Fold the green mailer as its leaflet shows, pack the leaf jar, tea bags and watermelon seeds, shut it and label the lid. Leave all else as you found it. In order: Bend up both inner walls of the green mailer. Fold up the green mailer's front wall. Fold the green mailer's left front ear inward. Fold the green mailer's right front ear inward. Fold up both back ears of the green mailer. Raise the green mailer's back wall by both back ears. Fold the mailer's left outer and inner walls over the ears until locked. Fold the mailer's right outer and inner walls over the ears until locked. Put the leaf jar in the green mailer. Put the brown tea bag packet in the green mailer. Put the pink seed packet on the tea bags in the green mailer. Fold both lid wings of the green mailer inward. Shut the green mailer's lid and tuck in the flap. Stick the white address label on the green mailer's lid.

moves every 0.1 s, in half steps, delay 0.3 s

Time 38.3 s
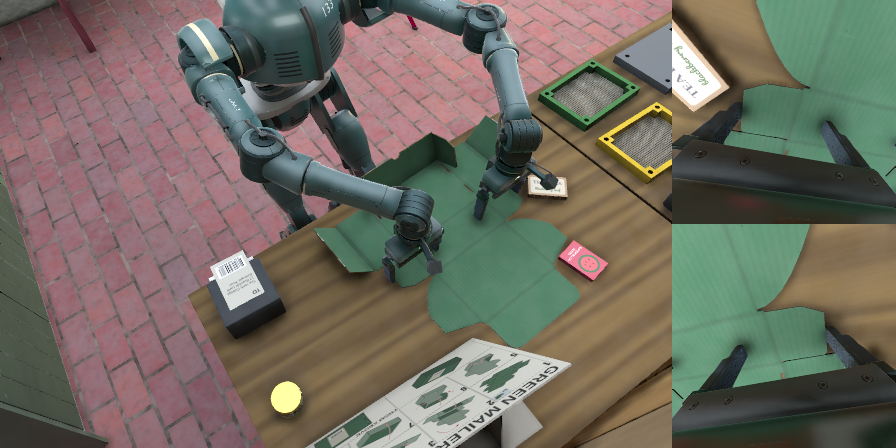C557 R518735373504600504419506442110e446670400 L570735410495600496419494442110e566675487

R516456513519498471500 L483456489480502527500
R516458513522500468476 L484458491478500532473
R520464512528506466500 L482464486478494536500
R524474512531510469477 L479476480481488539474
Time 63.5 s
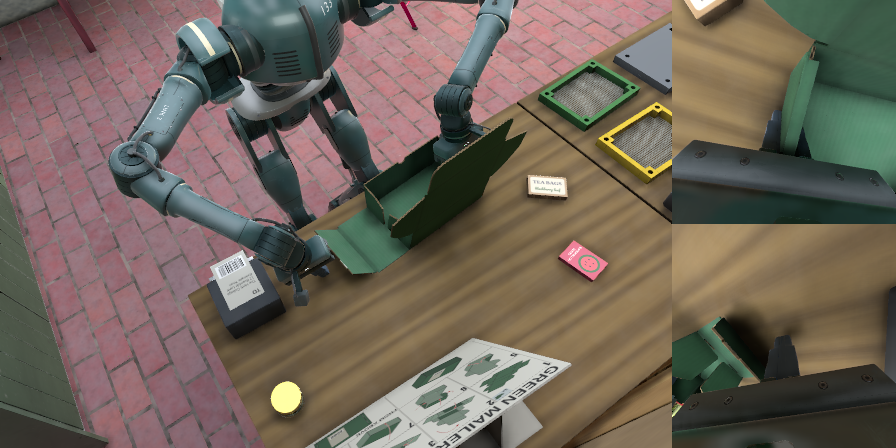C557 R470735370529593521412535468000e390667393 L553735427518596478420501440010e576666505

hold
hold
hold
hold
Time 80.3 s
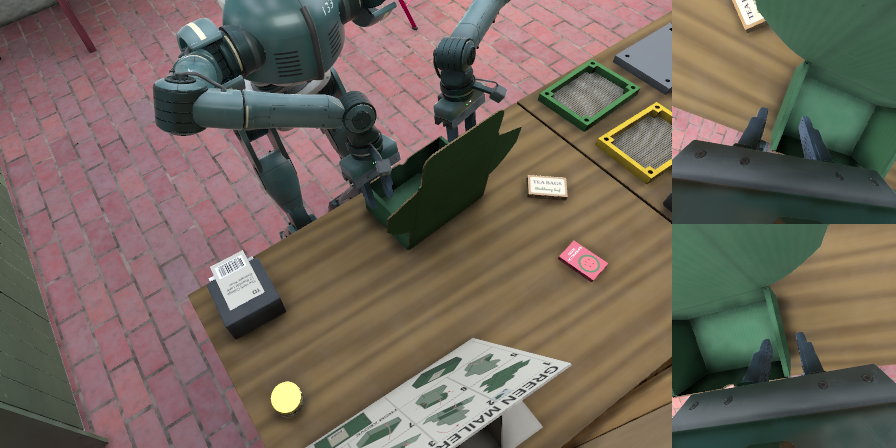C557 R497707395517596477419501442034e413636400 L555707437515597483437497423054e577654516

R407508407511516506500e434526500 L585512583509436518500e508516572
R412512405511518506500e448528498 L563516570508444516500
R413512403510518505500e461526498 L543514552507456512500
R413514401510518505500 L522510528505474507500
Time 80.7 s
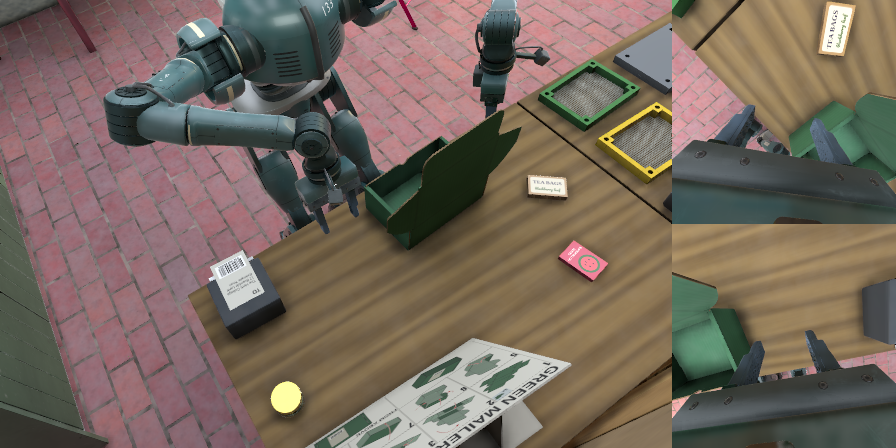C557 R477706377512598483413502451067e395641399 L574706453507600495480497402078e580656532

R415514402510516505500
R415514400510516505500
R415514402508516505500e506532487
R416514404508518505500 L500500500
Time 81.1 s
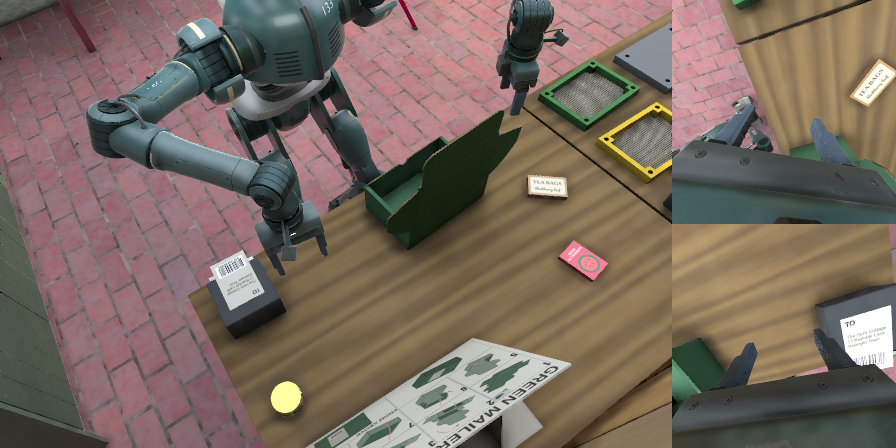C557 R458708357507599489407502463080e388647398 L582708463500600500507500400078e580658538

R419514405510518505500
R436510424508512503500
R453508445506508504500
R476504471
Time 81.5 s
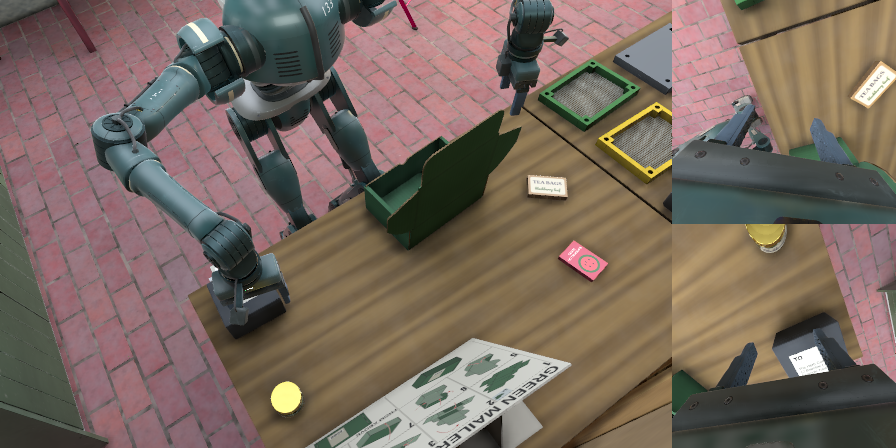C557 R439711336502600497403501475080e392653395 L581708463500600500507500400078e580658538

hold
R501500497498502501500
hold
hold
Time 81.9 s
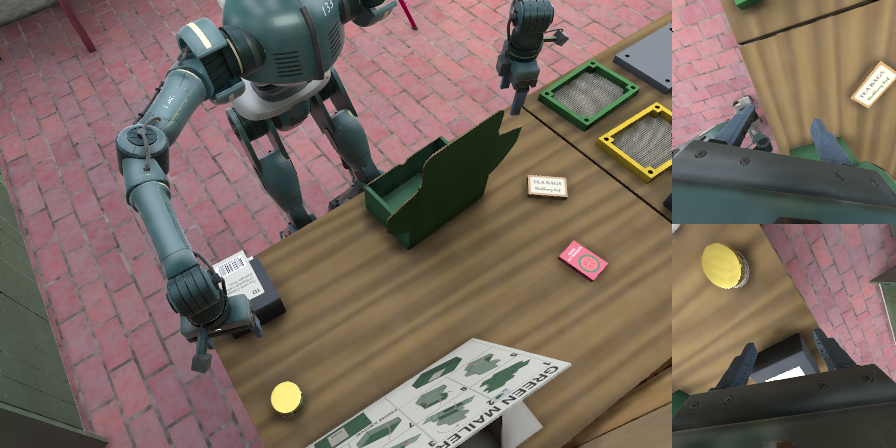C557 R431712326500600501402500480080e398656393 L581708463500600500507500400078e580658538

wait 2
R500498500
R498496501
L500498500
hold
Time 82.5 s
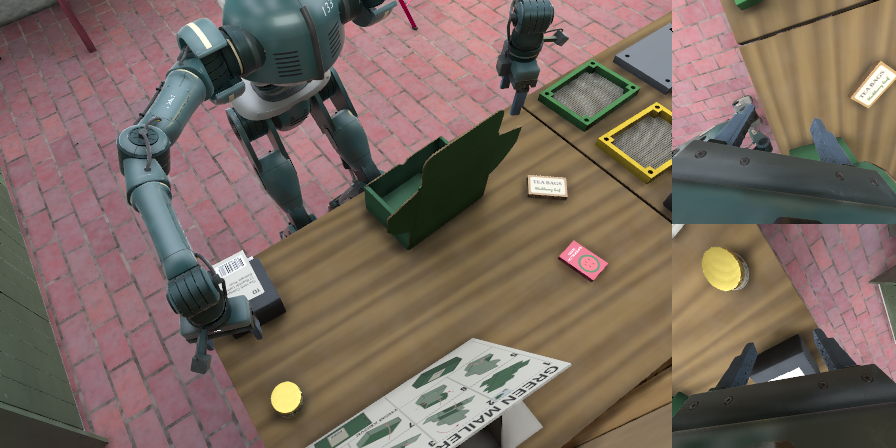C557 R431712326500600500402500481080e398656393 L581708463500600500507500400078e580658538

hold
hold
B501500500
B508504498
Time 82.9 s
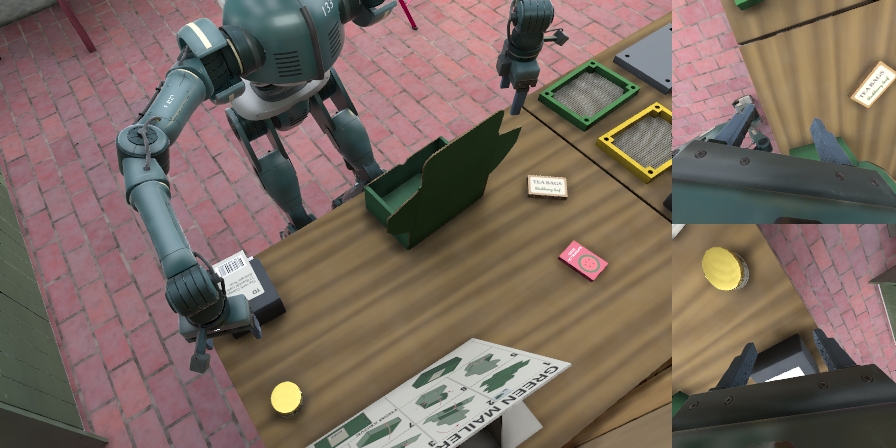C557 R431712326500600500402500481080e398656393 L581708463500600500507500400078e580658538

R500500500 B521510494
L504504499 B535516490
B545520488
B552524486
B554525486
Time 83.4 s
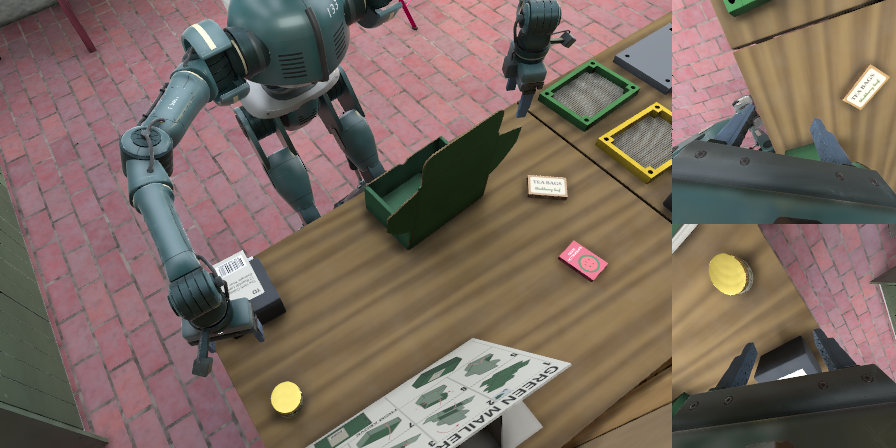C557 R435712322500600500402500482080e403656390 L588708456500600500505500400078e588658531

B552524486
B546521487
B537517490
B525512493
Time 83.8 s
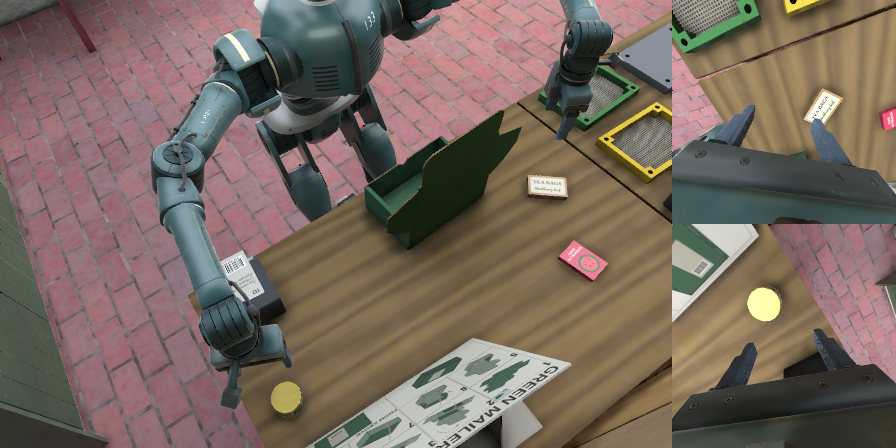C557 R449712309500600500401500486080e420656379 L607708438500600500501500400078e610658513

B511505497
hold
hold
hold
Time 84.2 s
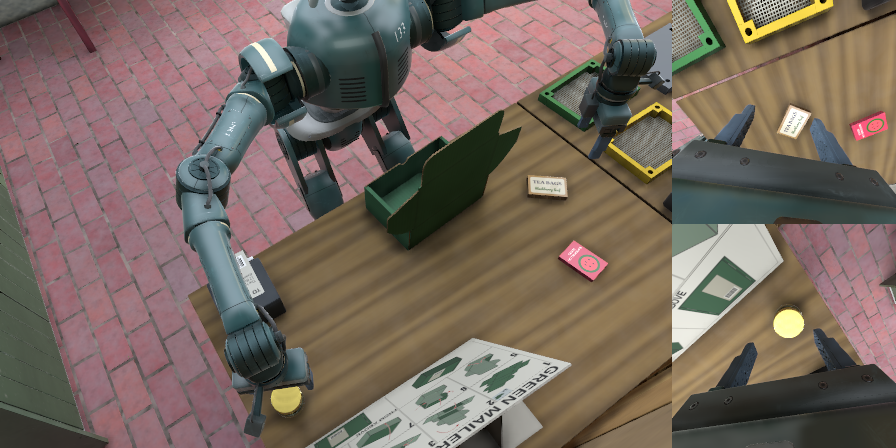C557 R456712303499600500401499489080e428656373 L617708427500600500499500400078e621658502

hold
hold
hold
R497526499500500500494 L473524480
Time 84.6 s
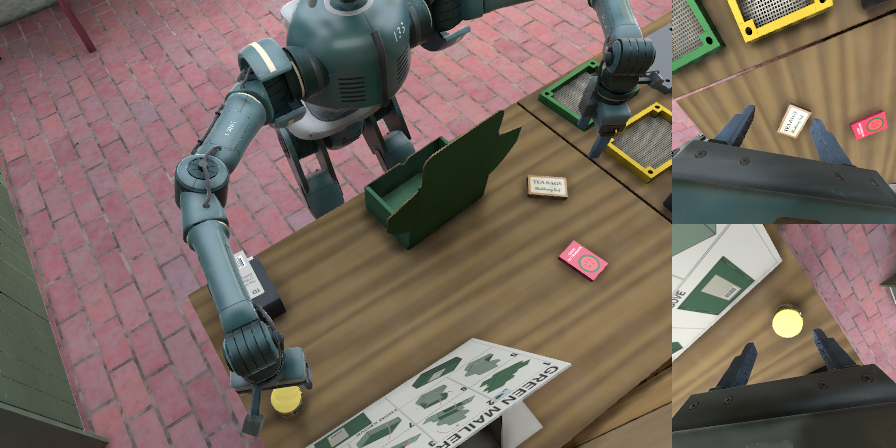C557 R455712303500600500401500489080e427656373 L616708428500600500499500400078e621658503

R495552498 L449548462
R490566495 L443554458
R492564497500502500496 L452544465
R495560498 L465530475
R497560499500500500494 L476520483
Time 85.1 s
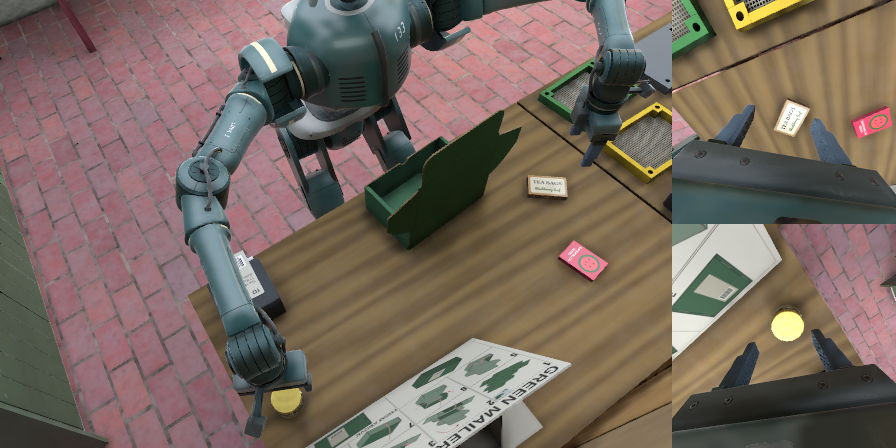C557 R454719303500600500401500489074e427660373 L609714423500600500499500400078e620660496

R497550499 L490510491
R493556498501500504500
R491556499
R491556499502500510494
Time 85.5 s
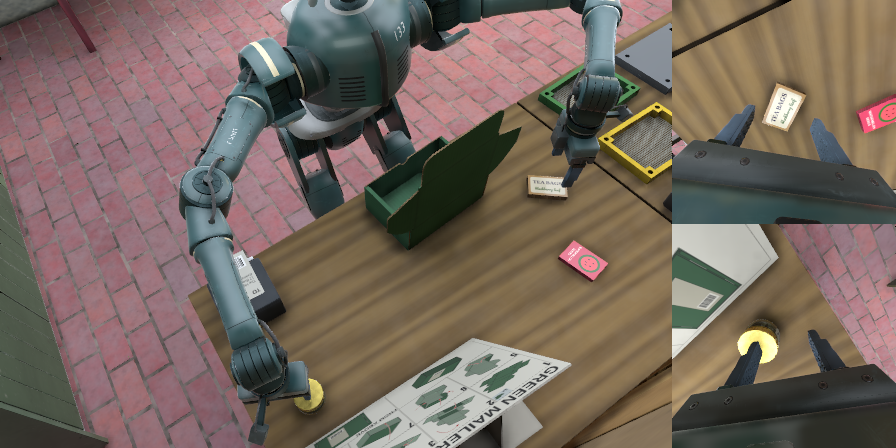C557 R454727303502600499401502489063e427664372 L603720419500600499499499400078e620661491

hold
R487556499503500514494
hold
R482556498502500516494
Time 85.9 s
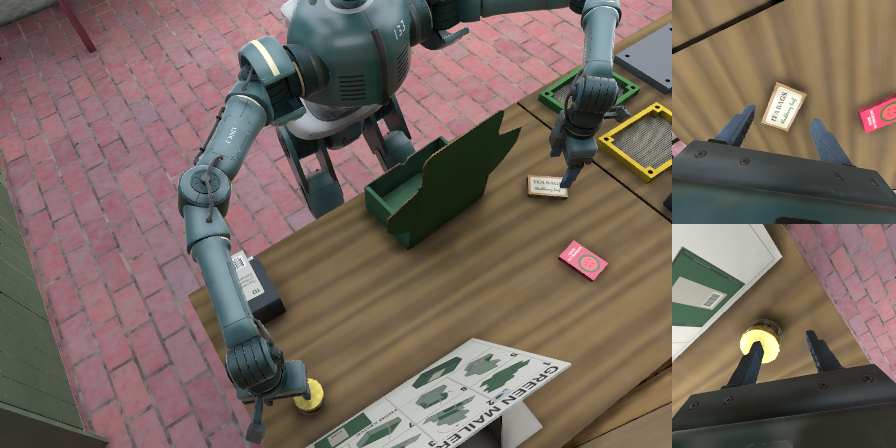C557 R455727303506600499401506489058e426664372 L603720419500600499499499400078e620661491

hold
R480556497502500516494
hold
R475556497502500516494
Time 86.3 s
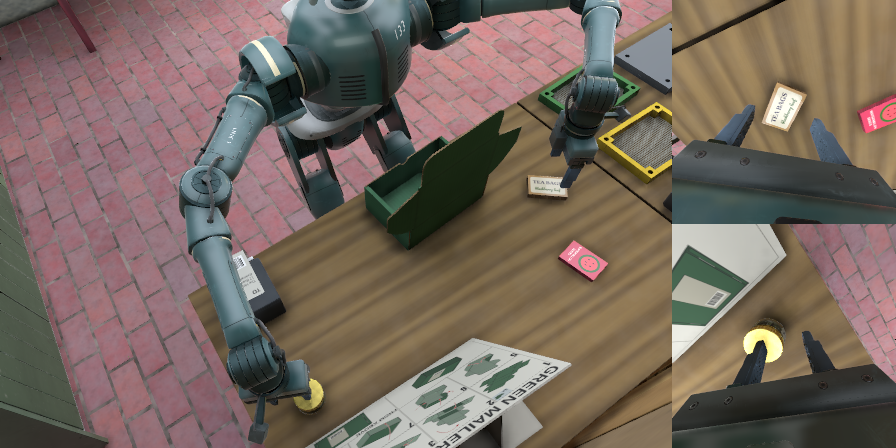C557 R456727303507600499401507489049e426664372 L603720419500600499499499400078e620661491

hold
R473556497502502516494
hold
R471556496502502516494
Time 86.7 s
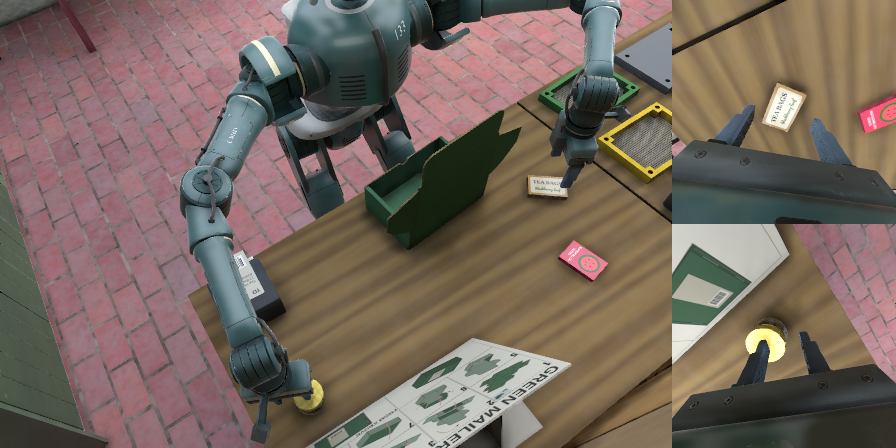C557 R457727303507600499401507489043e426664372 L603720419500600499499499400078e620661491

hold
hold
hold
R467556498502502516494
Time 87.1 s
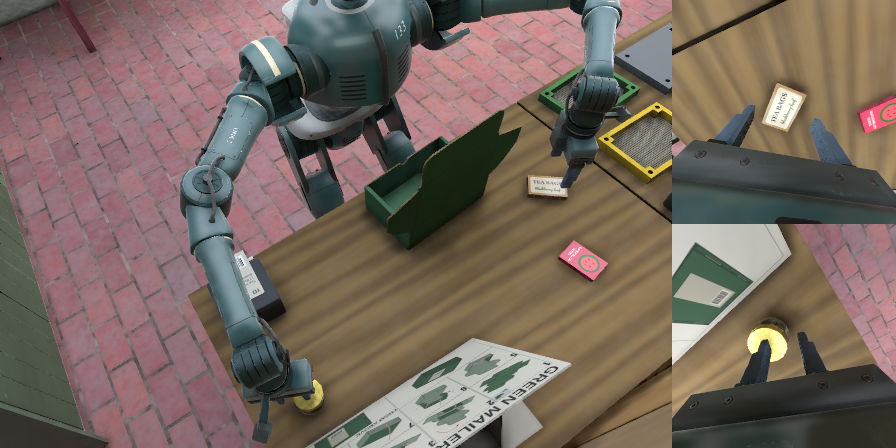C557 R457727303507600499401507489038e427664372 L603720419500600499499499400078e620661491

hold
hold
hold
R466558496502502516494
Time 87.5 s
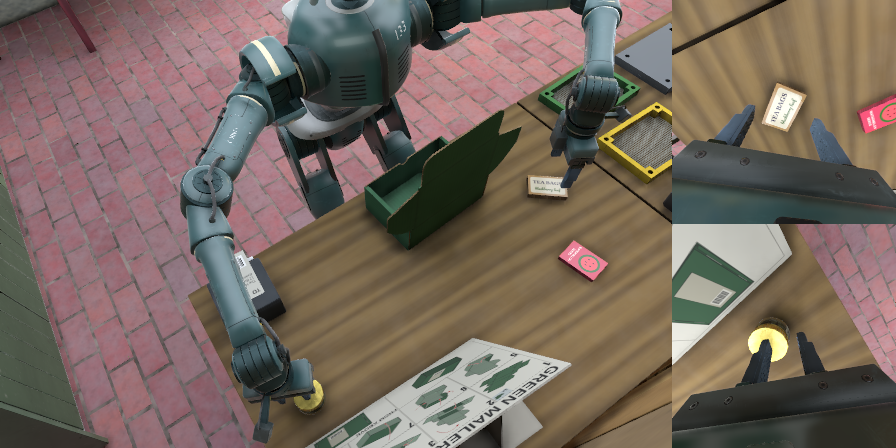C557 R457727303507600499401507489036e426664372 L603720419500600499499499400078e620661491

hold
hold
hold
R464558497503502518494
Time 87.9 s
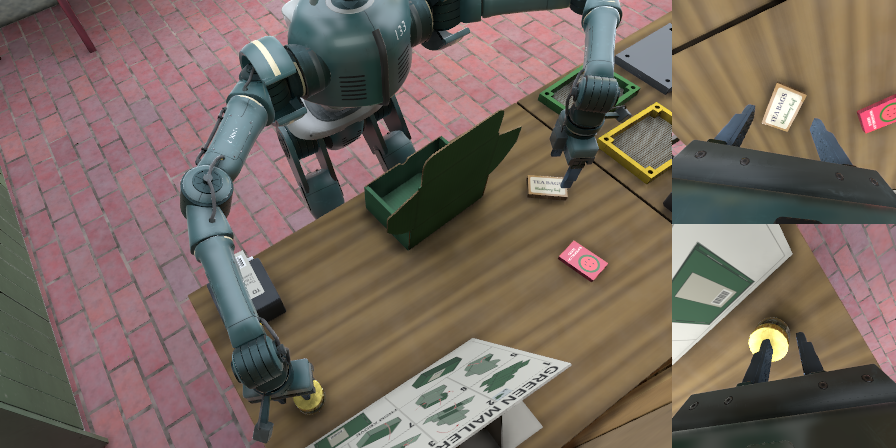C557 R457727303507600499401507489034e426664372 L603720419500600499499499400078e620661491

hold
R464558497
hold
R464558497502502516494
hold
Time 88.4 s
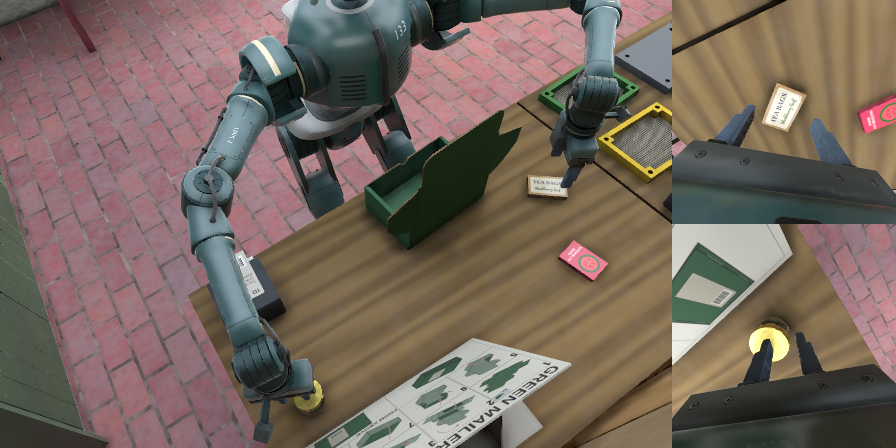C557 R457727303507600499401507489033e427664372 L603720419500600499499499400078e620661491

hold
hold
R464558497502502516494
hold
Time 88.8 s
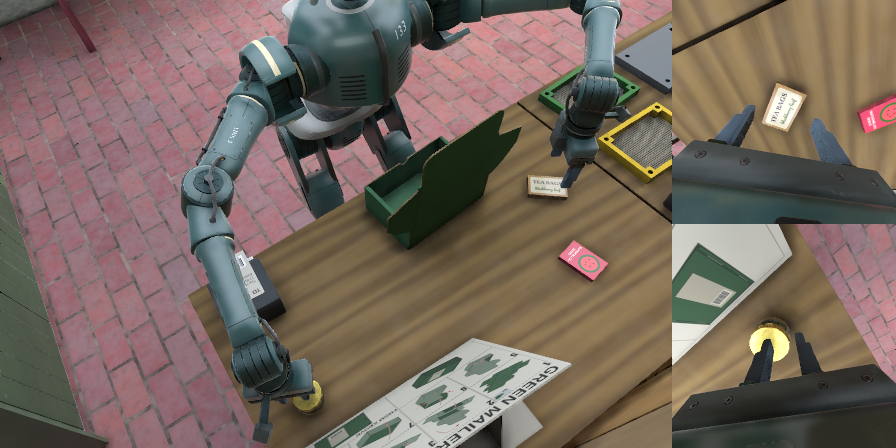C557 R457727303507600499401507489031e427664372 L603720419500600499499499400078e620661491

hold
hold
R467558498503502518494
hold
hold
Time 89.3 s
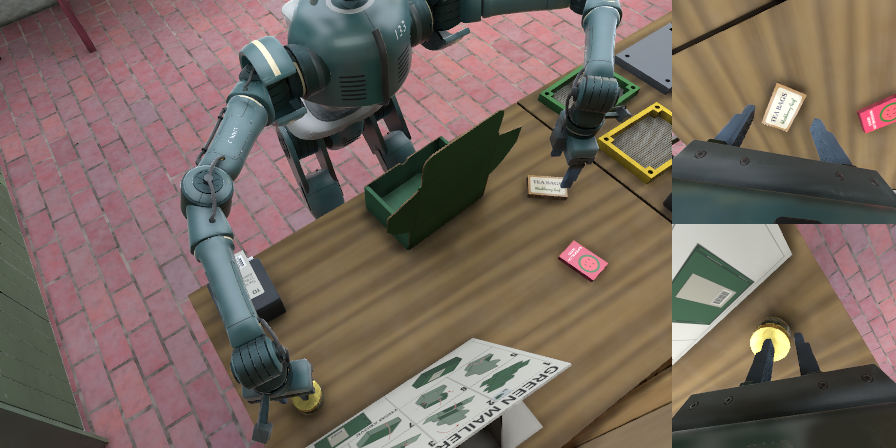C557 R457727303507600499401507489029e427664372 L603720419500600499499499400078e620661491

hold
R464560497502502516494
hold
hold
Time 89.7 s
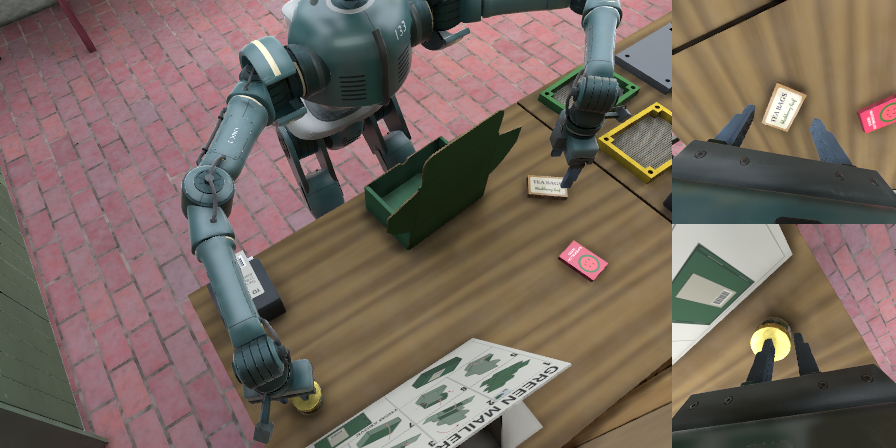C557 R457727303507600499401507489028e427664372 L603720419500600499499499400078e620661491

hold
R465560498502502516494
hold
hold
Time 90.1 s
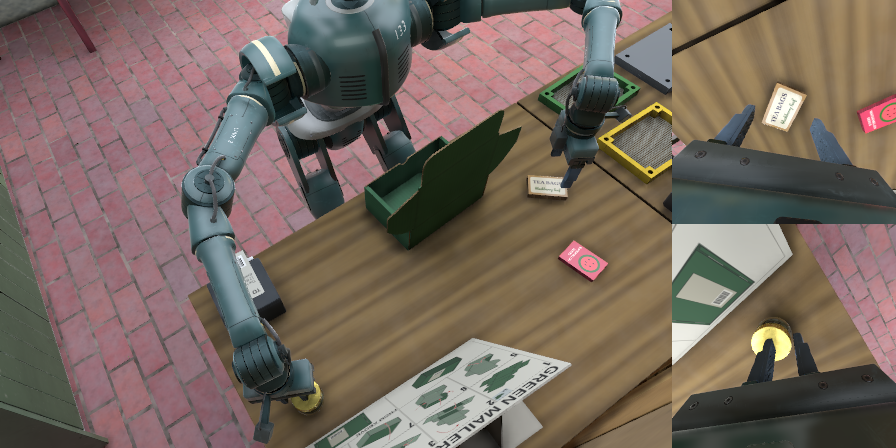C557 R457727303507600499401507489026e427664372 L603720419500600499499499400078e620661491

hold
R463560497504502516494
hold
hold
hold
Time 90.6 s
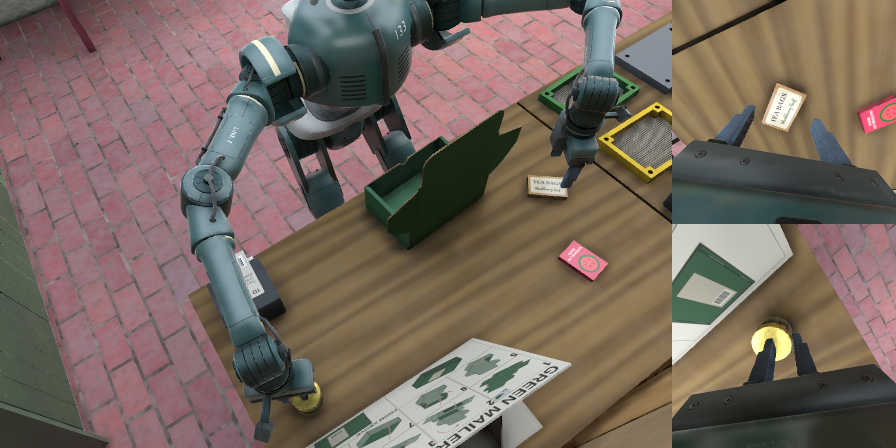C557 R458727303507600499401507488023e427664372 L603720419500600499499499400078e620661491

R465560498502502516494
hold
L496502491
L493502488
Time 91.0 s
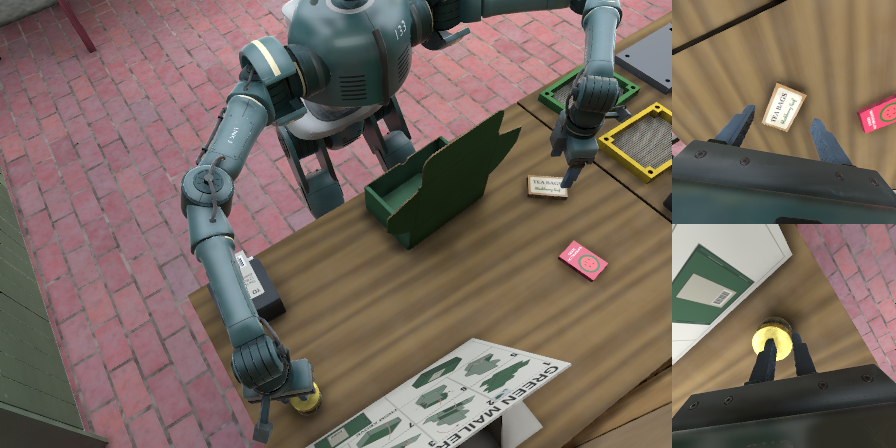C557 R457727303507600499401507488022e427664372 L603720419500600499499499400078e620661491

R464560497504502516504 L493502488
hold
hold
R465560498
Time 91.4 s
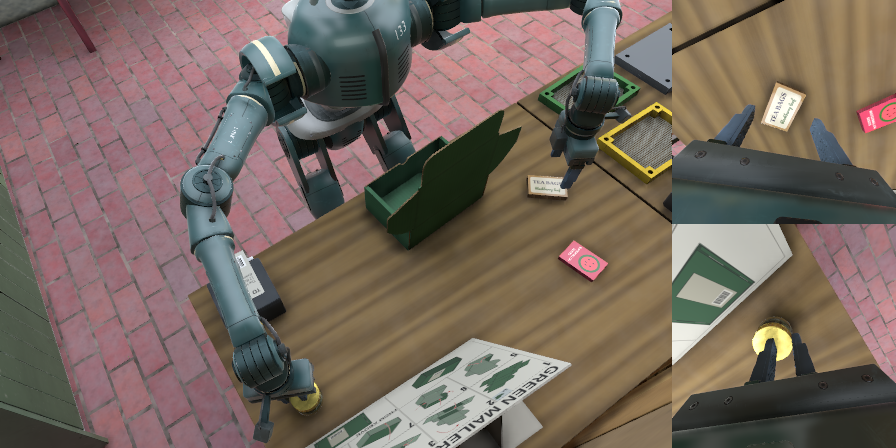C557 R457727303507600499401507488022e427664372 L602720418500600499499499400078e620661490

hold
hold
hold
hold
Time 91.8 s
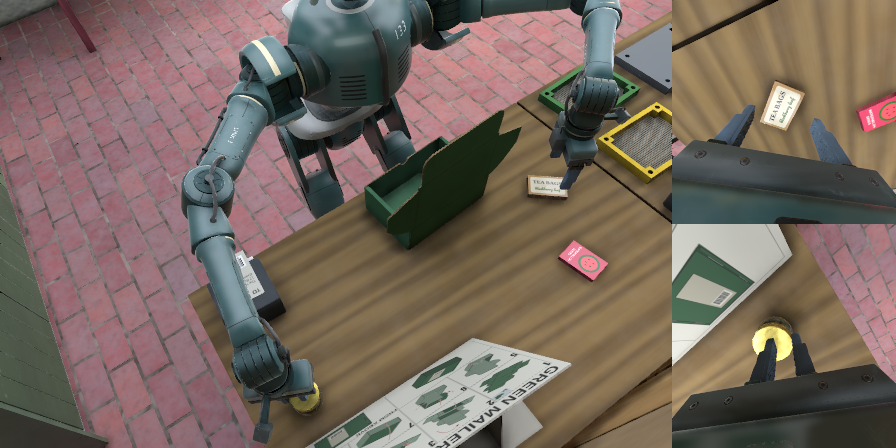C557 R457727303507600499401507489022e427664372 L602720418500600499499499400078e620661490

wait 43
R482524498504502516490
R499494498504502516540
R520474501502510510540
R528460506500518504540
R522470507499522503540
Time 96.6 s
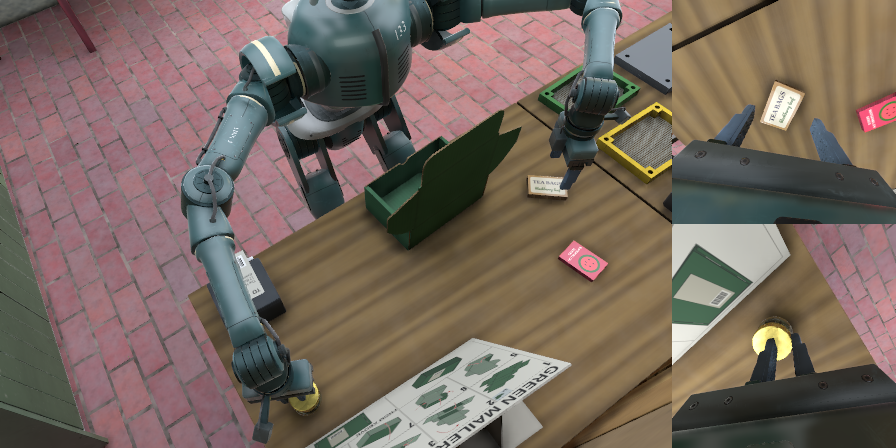C557 R456727303503600500401503490016e428663372 L602721417500600500499500400078e620661490

R511490502501522502540
R506498500501514502533
R503500501
hold
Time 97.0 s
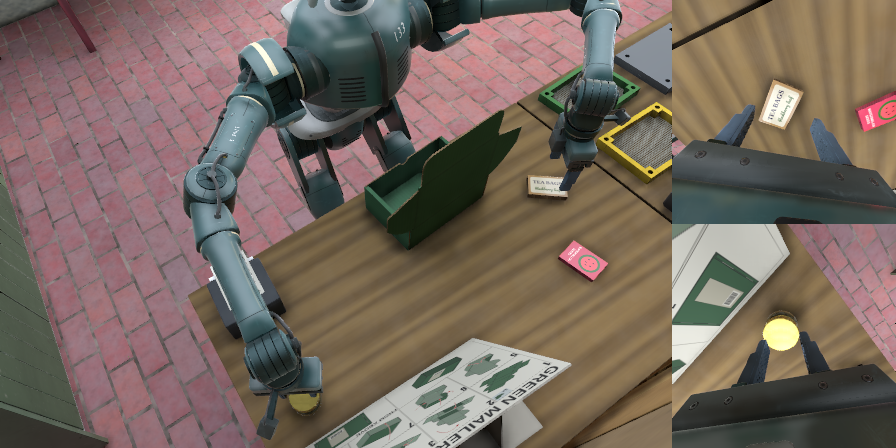C557 R461721303500600500400500502052e430660372 L602720417500600500499500400078e620661490

hold
hold
hold
hold
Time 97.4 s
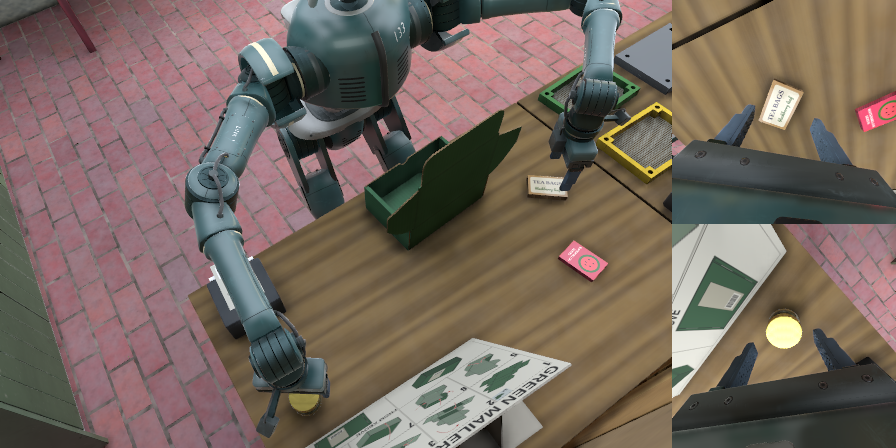C557 R461721304500600500400500506080e430660372 L602720417500600500499500400078e620661490

hold
R498502501
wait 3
R500522500500500500494
R497544499
R497556499500500500494e503518497
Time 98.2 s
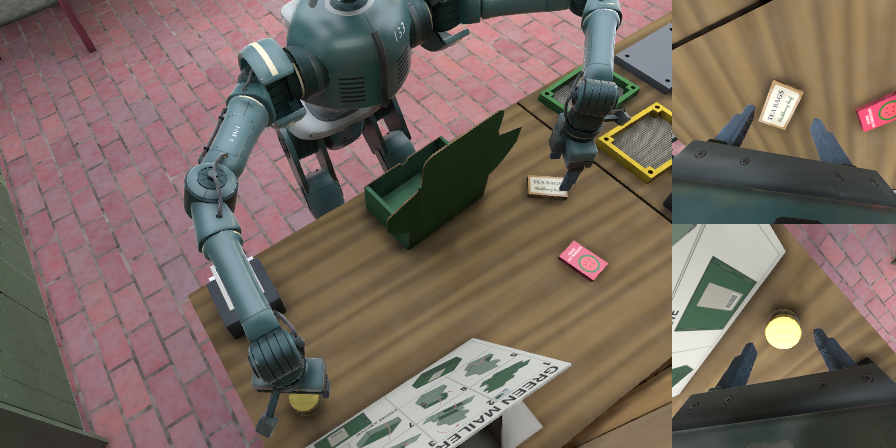C557 R461721304500600500400500506080e430660372 L602720417500600500499500400078e620661490

R498552501500500500494
R501540502500500500494
R500526500500500500494
R499514498
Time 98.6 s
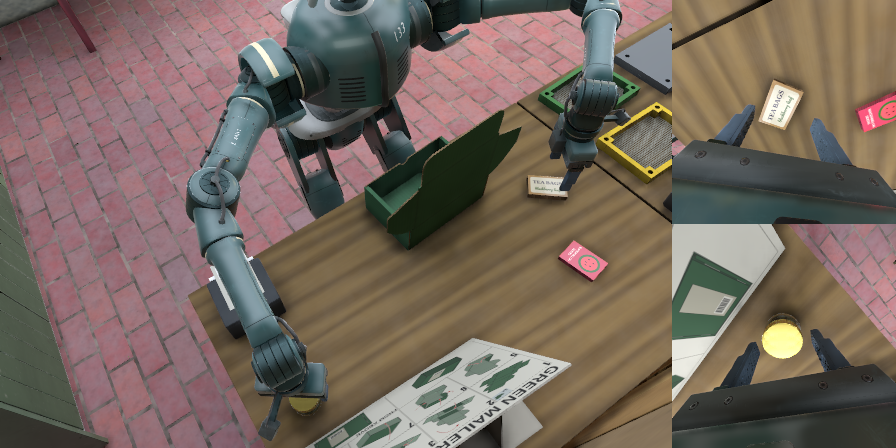C557 R461730303500600500400500506069e430663371 L602720417500600500499500400078e620661490

hold
hold
R500498500500500500494
hold
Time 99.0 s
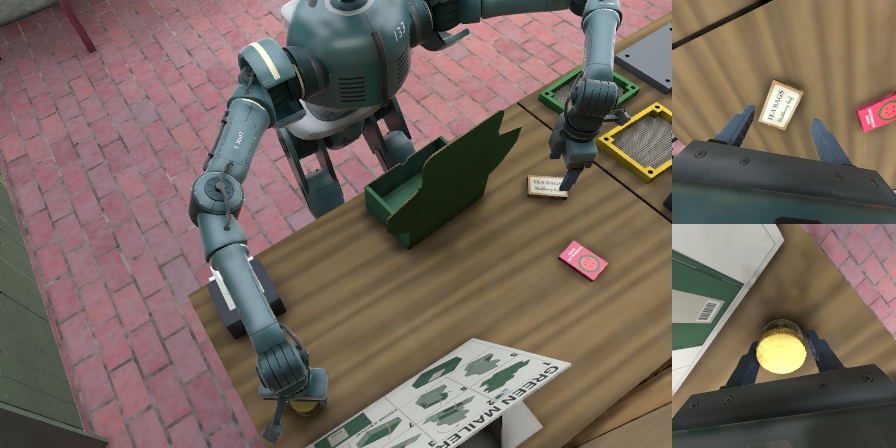C557 R461735304500600500400500506062e431665371 L602720417500600500499500400078e620661490

R500500500500500500494
hold
R500502500500500500494
hold
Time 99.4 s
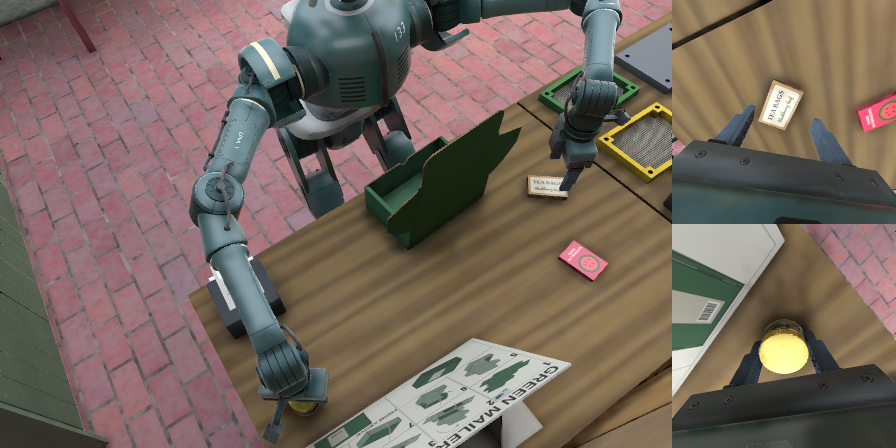C557 R461734304500600500400500506056e431665371 L602720417500600500499500400078e620661490

hold
R500462500
R501420502
R502388506499496498500
R506386515500492500500
R515408546500486500500
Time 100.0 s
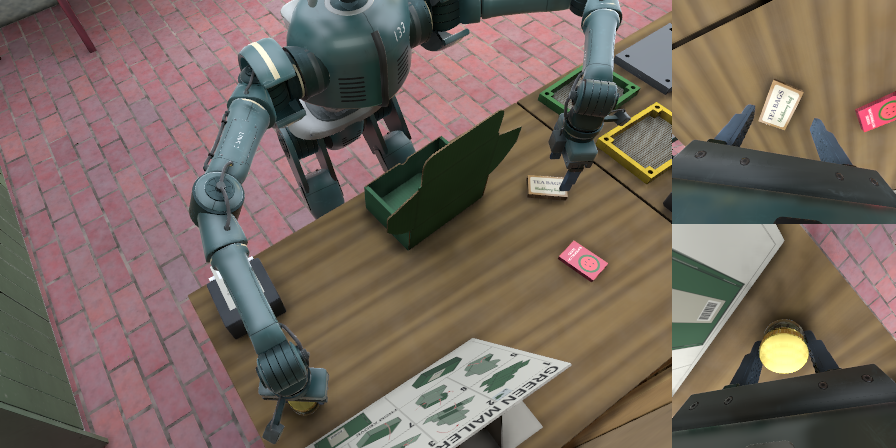C557 R461729303500600500400500506055e430662372 L602721417500600500499500400078e620661490

R527440577500482500500e442454529
R532470601500480500500
R537490614501480502500
R541500619503478501500
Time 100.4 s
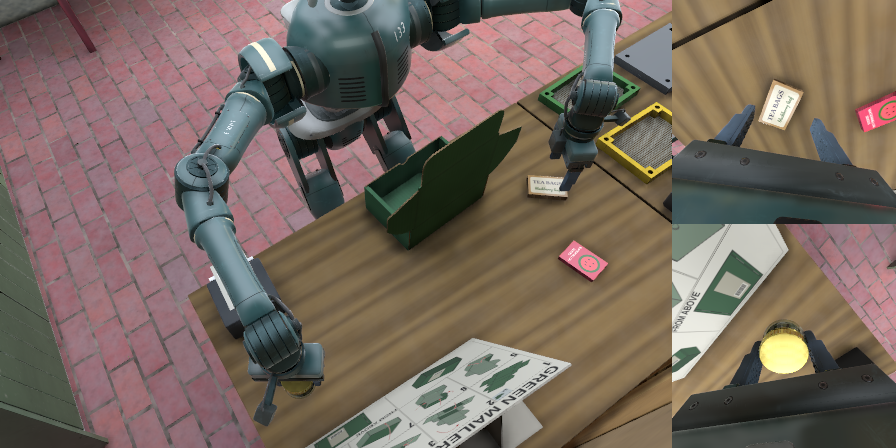C557 R463708310500600500400500499055e422651376 L602721417500600500499500400078e620661490

R542500621502478499500
R540500622502478499500
R539500620500478500500e482490513
R542502621500478500500e493486509
